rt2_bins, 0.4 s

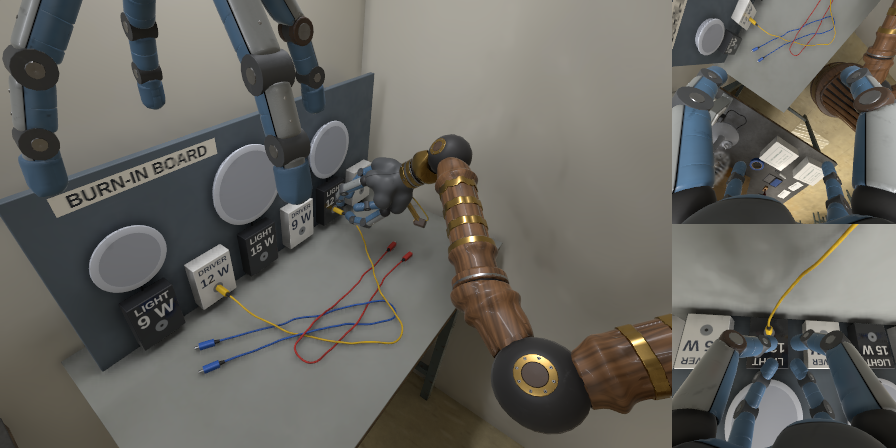R 863 -152 110, 72 19 -67, 27 81 53, 34, tips 0 -27 179, 27 0 179, 0 27 179, -26 0 179. L 619 279 501, 0 0 -100, 0 -100 0, 195, tips 0 110 179, 110 0 179, 0 -110 179, -110 0 179. Camera 347 397 616, 57 -55 -60, -68 -73 2

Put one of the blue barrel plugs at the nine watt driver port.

0 126 145 129 127 132 137 211 128 128 128 128 128 128 128 128 128 128 128 128 128 128 128 128 128 128 0 128 128 128 128 128 128 128 128 128 128 128 128
